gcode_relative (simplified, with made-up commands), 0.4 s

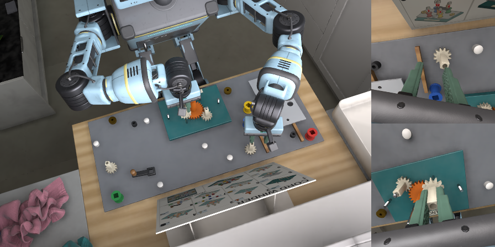R 482 -44 122, 0 1 -100, -2 -100 -1, 14. L 658 156 90, 0 0 -100, -36 -93 0, 35. Base. Camera 1017 -133 1062, -45 7 -89, 30 95 -8

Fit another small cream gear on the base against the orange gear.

T1 G91 G1 X0.3 Y0.0 Z-8.1 A0.0 B0.0 C0.0 S0.3
